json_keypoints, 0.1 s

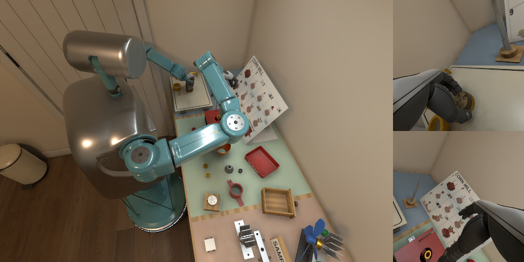R 539 16 1041, 0 0 -100, 100 0 0, 96, tips 15 -12 123, 21 106 124, 4 106 125. L 506 338 833, 0 0 -100, -76 -65 0, 47, tips 15 -16 125, 21 -78 126, 4 -78 125. Base. Camera 112 -544 1666, 25 53 -81, 88 -48 -4
{"right": {"points": [539.6, 15.9, 1160.8, 481.5, 15.9, 1040.8, 597.5, 15.9, 1040.7], "thumb": [15.0, -12.0, 123.1], "index": [21.2, 105.6, 124.3], "middle": [4.0, 106.3, 125.3]}, "left": {"points": [506.0, 338.1, 952.9, 480.1, 315.8, 833.1, 531.4, 359.4, 832.8], "thumb": [15.1, -15.6, 124.8], "index": [20.9, -78.0, 125.7], "middle": [3.9, -78.1, 125.2]}, "base": [0.0, 0.0, 0.000]}

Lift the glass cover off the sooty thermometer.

{"left": {"points": [506.0, 338.1, 953.0, 486.9, 321.6, 833.1, 524.5, 353.6, 832.9], "thumb": [15.1, -19.6, 124.8], "index": [21.0, -72.0, 125.7], "middle": [3.8, -73.1, 125.2]}, "base": [-0.1, 0.1, 0.000]}
